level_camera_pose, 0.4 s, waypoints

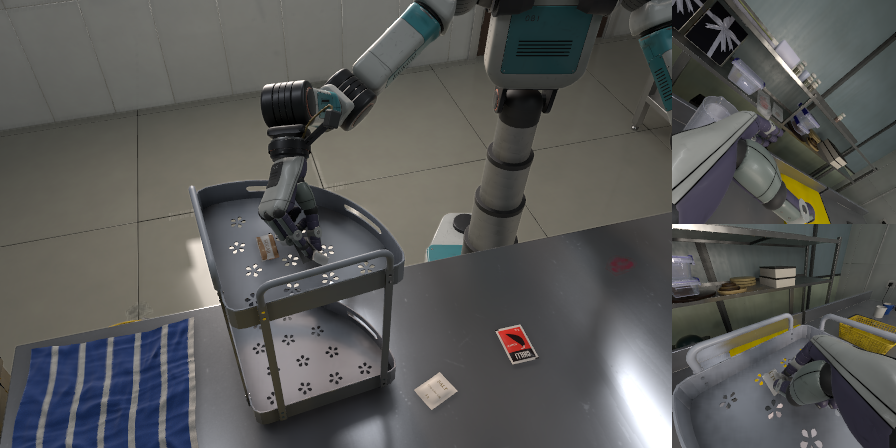R -52 660 612, 48 78 -39, -63 -1 -78, 0, tips 17 49 122, 15 65 123, 6 35 83, -8 29 64, -17 31 56. L 580 486 661, -91 8 -41, -41 -6 91, 93, tips 15 10 122, 21 -103 119, 4 -105 123, -13 -106 119, -28 -101 98. Camera 1003, -2 71 70, 100 3 0
R487665403548578461437499422000t500500500i500500500m500500500r500500500l500500500 L645621415409508459459494591093t500500500i500500500m500500500r500500500l500500500

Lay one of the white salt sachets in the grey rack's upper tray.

R487668403548578460437499422000t499512494i502488498m501499498r500500499l501500501
